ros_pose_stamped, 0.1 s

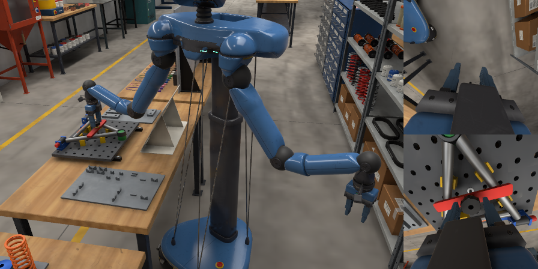R 223 -700 134, 0 0 -100, 88 47 0, 55. L 37 745 173, 0 1 -100, 0 100 1, 47. Base. Camera 1098 996 1028, -63 -61 -48, -68 73 -2
right_pose: {position: {x: 0.2232, y: -0.6996, z: 0.1342}, orientation: {x: 0.516, y: 0.857, z: 0.000, w: 0.001}}
right_gripper: {position: 0.0554}
left_pose: {position: {x: 0.0374, y: 0.7454, z: 0.1726}, orientation: {x: -0.002, y: -1.000, z: -0.007, w: 0.002}}
left_gripper: {position: 0.0474}
base: {forward: 0.0000, left: 0.0000, turn_left: 0.000}

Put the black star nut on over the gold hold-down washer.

right_pose: {position: {x: 0.2233, y: -0.6993, z: 0.1343}, orientation: {x: 0.516, y: 0.857, z: 0.000, w: 0.001}}
right_gripper: {position: 0.0576}
left_pose: {position: {x: 0.0373, y: 0.7456, z: 0.1726}, orientation: {x: -0.002, y: -1.000, z: -0.007, w: 0.002}}
base: {forward: 0.0000, left: 0.0002, turn_left: 0.000}
